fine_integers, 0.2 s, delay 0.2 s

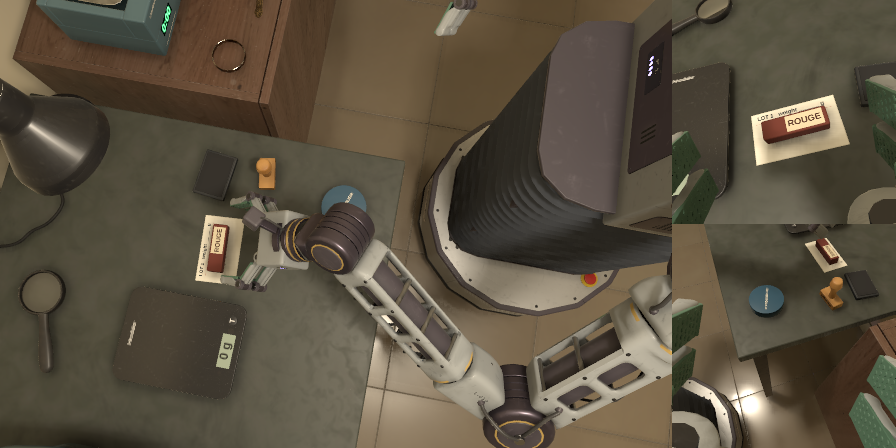R 474 -62 1024, 26 69 -68, 85 -50 -19, 112. L 681 304 877, 73 7 -68, 9 -100 -1, 112. Camera 501 383 1725, 3 -16 -99, -98 -19 0
47399,-6165,102421,-21911,-11384,-8005,11190,68060,30369,87673,-28400,-1316,-12339,11200

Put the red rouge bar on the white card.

47415,-6159,102417,-21910,-11389,-8015,11194,67881,30355,87813,-28430,-1317,-12261,11200
